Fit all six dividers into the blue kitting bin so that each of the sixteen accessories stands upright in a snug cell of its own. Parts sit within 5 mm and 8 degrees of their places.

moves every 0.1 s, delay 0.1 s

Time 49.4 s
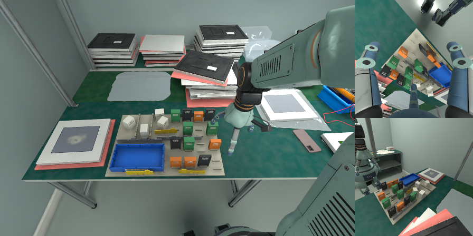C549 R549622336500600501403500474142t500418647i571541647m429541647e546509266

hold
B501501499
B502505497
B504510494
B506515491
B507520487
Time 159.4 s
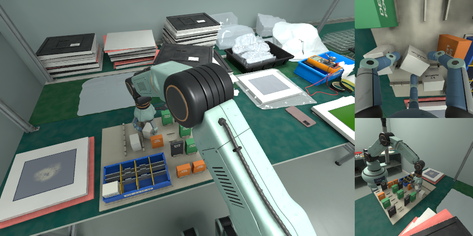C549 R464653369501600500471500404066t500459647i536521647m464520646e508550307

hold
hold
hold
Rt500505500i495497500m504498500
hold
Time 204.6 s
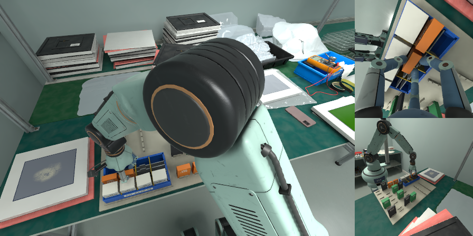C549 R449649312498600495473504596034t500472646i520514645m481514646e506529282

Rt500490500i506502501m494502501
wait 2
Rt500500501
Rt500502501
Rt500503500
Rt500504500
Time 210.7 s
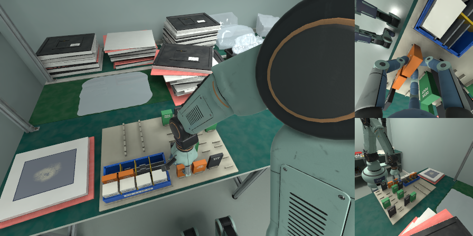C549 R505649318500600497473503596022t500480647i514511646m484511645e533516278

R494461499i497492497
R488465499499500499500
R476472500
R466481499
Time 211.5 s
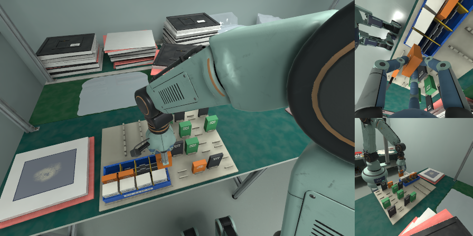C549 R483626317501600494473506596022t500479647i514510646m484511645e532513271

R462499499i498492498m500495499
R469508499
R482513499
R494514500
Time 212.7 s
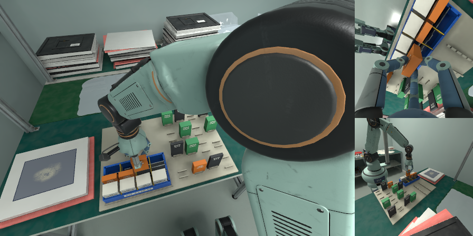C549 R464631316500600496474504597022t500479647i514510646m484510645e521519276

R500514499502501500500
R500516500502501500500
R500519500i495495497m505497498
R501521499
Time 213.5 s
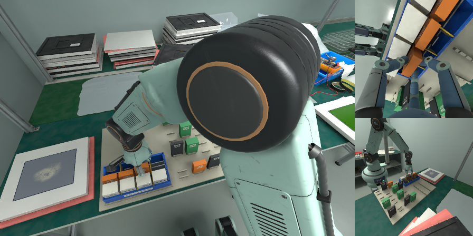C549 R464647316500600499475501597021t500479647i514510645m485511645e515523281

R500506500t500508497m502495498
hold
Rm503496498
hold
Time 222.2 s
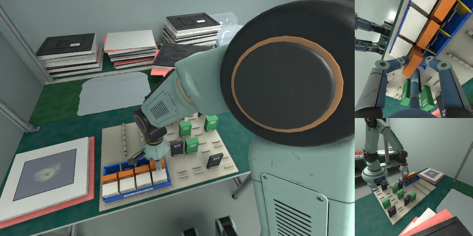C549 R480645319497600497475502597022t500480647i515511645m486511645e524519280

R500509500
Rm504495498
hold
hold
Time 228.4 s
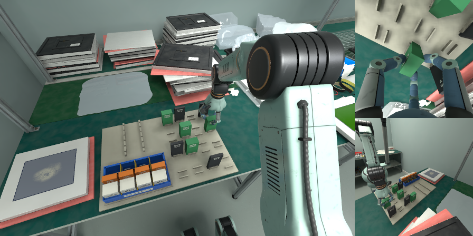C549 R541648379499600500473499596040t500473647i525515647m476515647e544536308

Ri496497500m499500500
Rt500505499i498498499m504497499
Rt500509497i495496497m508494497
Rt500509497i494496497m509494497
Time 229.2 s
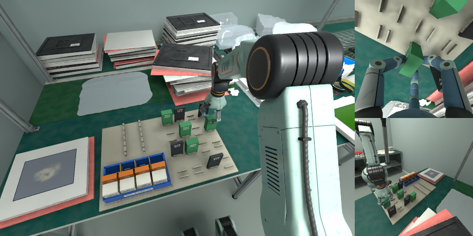C549 R541645379500600498473502596034t500473647i520513646m480513646e544536308

R499462499
R499458500m502494498
R494459497
R484464491
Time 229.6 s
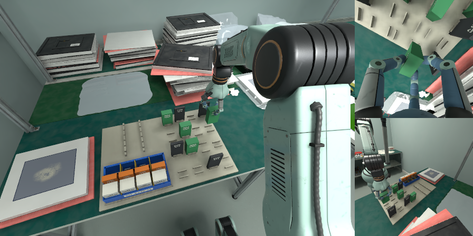C549 R541629378500600496473504596034t500473647i520513646m480513646e544532303

R473475485
R465488481i495496498m505495498
R459498478
R453502475
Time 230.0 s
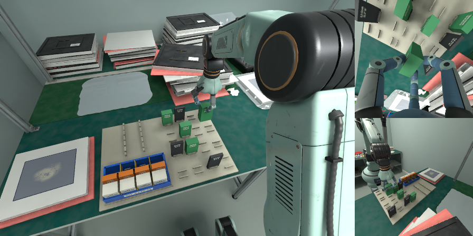C549 R528620371501600496473504596033t500473647i519513646m480513645e540526296

R448503472
R448503471
R448504472
R448504472i497494498
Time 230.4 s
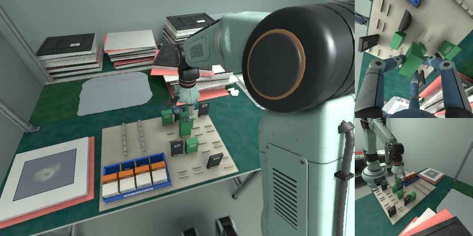C549 R505621359501600496473504596033t500473647i519514645m481513645e534522290

R448504472
R448503472
R447504471i496495498m504495498
R448504471
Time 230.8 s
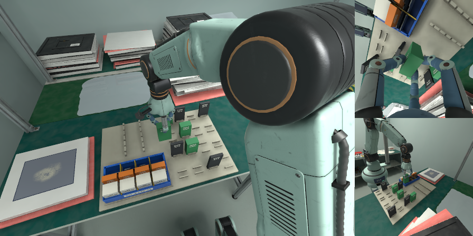C549 R482623347501600496474504596032t500473647i519513645m481513645e526522286

R448503471
R448503472
R448504472
R447504472
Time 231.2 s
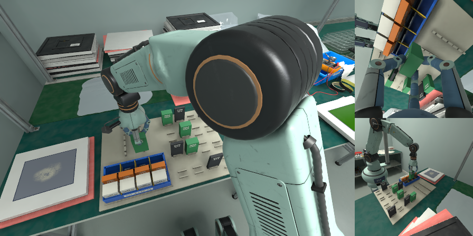C549 R459625335500600496474504596032t500473647i519513645m481513645e517524284

R451504473
R457504476
R464508480
R472515485
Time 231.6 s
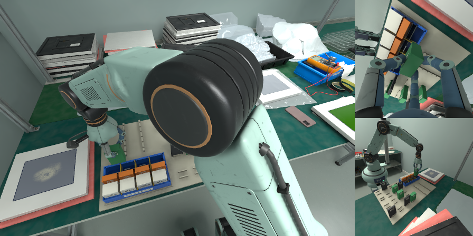C549 R439627323500600496474504596032t500473647i519513645m481513645e506530283

R481519490
R491518496
R498512499
hold
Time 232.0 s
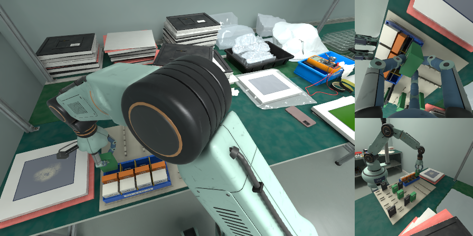C549 R432634320500600495473504596032t500473647i519513645m481513645e499534283

hold
hold
R501504500501501500500
R501509500
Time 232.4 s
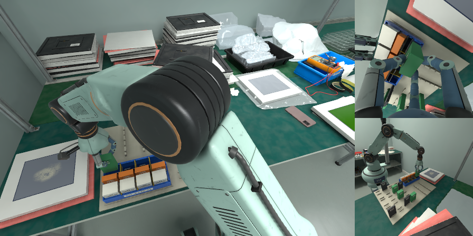C549 R432635320500600496474504596032t500473647i519513645m481513645e499535283

R500513500501500500500
R500516500501500500500
R500518500
R500519500
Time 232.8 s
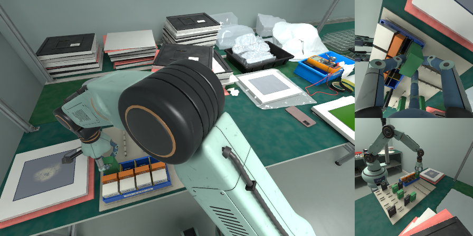C549 R432641320500600497474503597032t500473647i519513645m481513645e498536284

R501516500
R500511500
R500506500
hold
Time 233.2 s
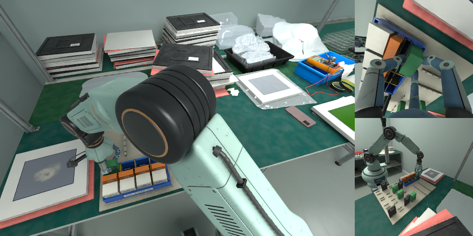C549 R432647320500600497474503597032t500473647i519513645m481513645e496539285

hold
Rt500506498i497497498m503496498
Rt500502500i499499500m501499500
Rt500499500i501500500m499501500
Rt500497500i503501500m497502500
Rt500495499i505502500m495502500
Rt500493500i510504501m491503501
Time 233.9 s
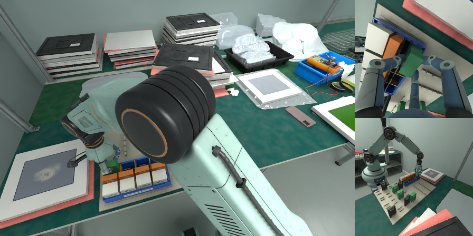C549 R432647320500600497474503597035t500471647i519514645m480514645e495539285

Rt500496500m492502501
Ri506502501
R500499500
R500494500m498500500
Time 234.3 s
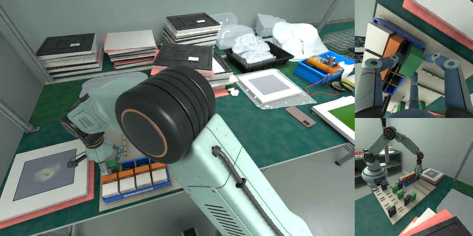C549 R432648320500600497474503597051t500465647i528518646m472517646e495539285

R500486500
R503477501
R508471503
R518476506
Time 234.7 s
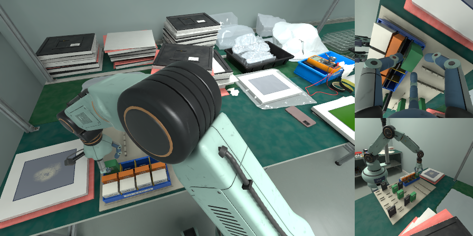C549 R433642320500600497474503597052t500465647i529518647m470517646e498536284

R528483509
R538491512501500500500
R546496515
R552498517
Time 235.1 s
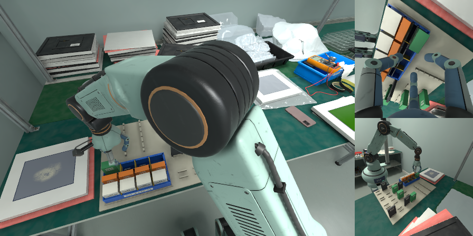C549 R444634324499600498474502597052t500465647i529518647m470517646e507529283

R555499518500500500500
R555499518
R555498518501500500500
R555498518
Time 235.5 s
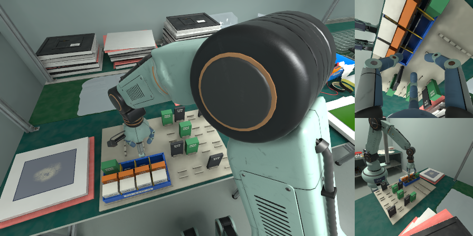C549 R468633331498600498474501597052t500465647i529518647m470517646e520522282

R556499518
R555499518
R555499518501500499500
R549499516
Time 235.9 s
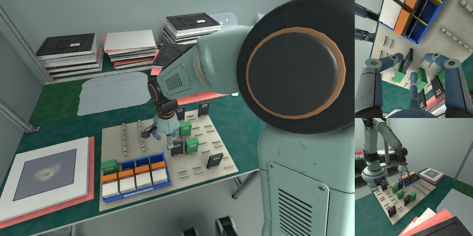C549 R492633339498600499474500597052t500465647i529518647m470517646e530518281

R542501514
R533509511501499500500
R524516508
R514518505
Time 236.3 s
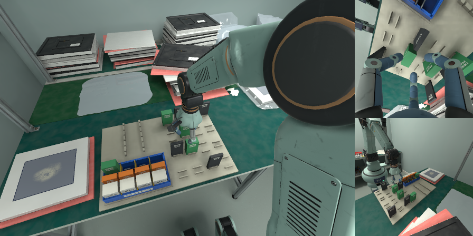C549 R511634345498600500474499596052t500465647i529518647m470517646e536518282

R505515502
R501508500
hold
R500500500
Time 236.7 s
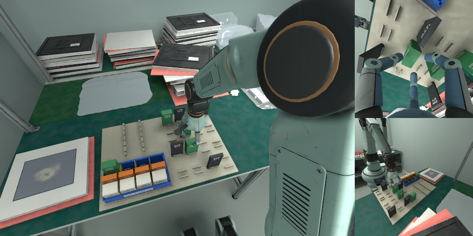C549 R515640346498600501473499596052t500465647i529518647m470517646e536519285

hold
R500501500t500496500i505502500m496503500
R500504500
R500509500
R500514500
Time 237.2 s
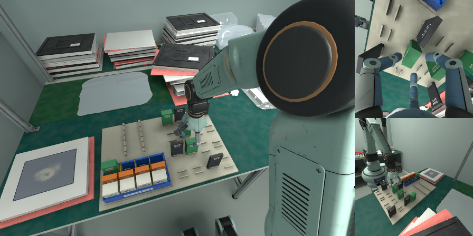C549 R515641346498600501473499596059t500462647i532519647m468519646e536520286

R500517500
R500516500
R500513500
R500507500
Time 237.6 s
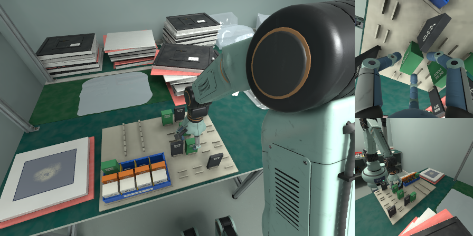C549 R515648346498600501473499596062t500461647i534520647m466520646e535522290

hold
hold
Rt500505500i496498500m504498500
hold
Rt500505500i496498500m504498500
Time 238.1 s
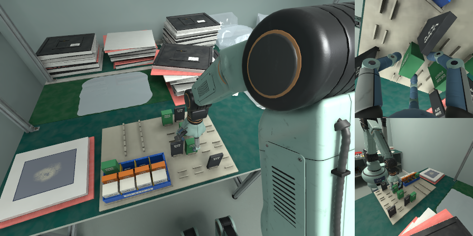C549 R515649346498600501473499596060t500462647i533519647m467519646e534523291

Rt500505500i496497500m504498500
Rt500505500i496497500m504498500
Rt500505500i496497500m504498500
Rt500505500i496498500m504497500
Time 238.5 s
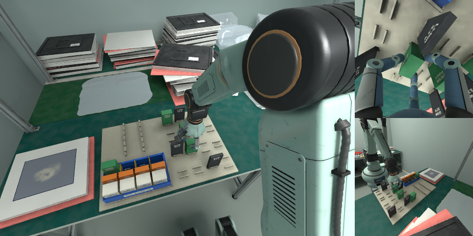C549 R515649346498600501473499596048t500469647i528516647m472517646e534523291

Rt500505500i496498500
Rt500500499i499500500m504497500
Rt500499500m504497500
Ri501500500m504497500
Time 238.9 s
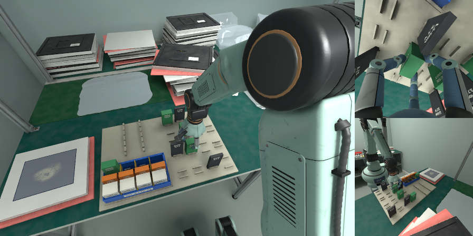C549 R515649346498600501473499596041t500472647i525515647m476515647e534523291

Rt500504499i497498499m501499499
Rt500509497i492495497m504497497
Rt500509497i491494497m505496497
R500499500499500499500m506495497
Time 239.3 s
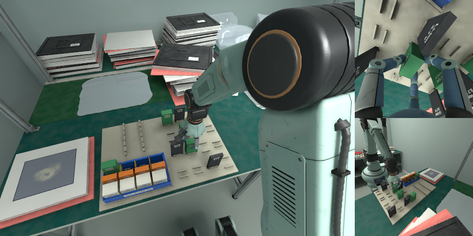C549 R515649346498600501473499596036t500473646i522514646m478514646e534523291

R500494500498500499500i496495498
R499487501497500499500i498495499m504495499
R500476501497501500500m503495499
R500467500498500500500
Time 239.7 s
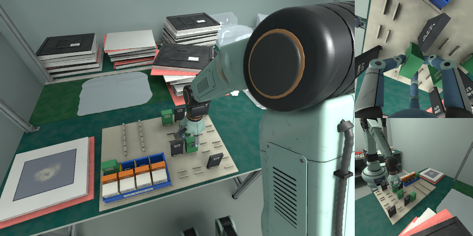C549 R515645346500600497473502596034t500473646i521514646m480513645e534523290

R500460500m502494499
R500457500
R499458500
R496461499
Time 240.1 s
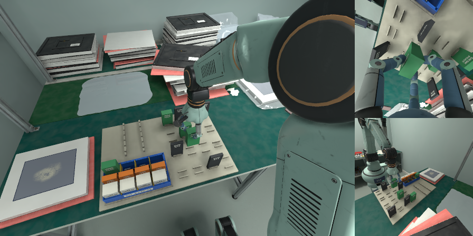C549 R515628346499600497473503596034t500473647i521513646m479513646e537517282

R487468496i499494499m502494498
R476477492
R466488489
R458495486499501500500
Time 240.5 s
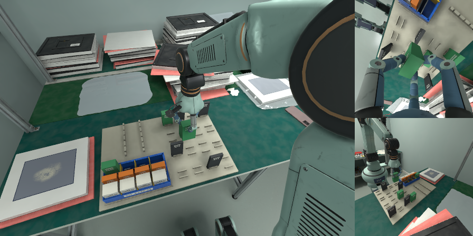C549 R507615344500600497473503596034t500472647i521513646m480513646e538514275

R452499484
R445500482
R443500481
R444500481i500494499m501494499
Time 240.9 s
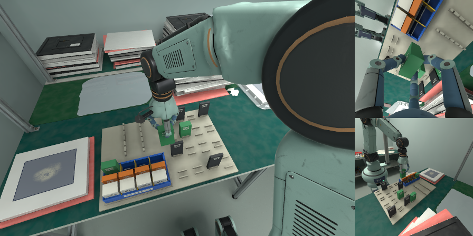C549 R485615336500600496474504597034t500472647i521513646m480513646e532515276

R444500481500500500500
R444500481
R450500483
R457502486
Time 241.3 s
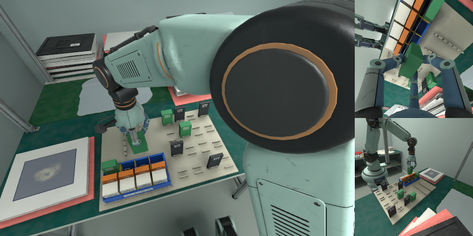C549 R461615328501600496474504597035t500472647i521512646m480513646e522519278

R467509489
R475516491
R485518495
R494515498
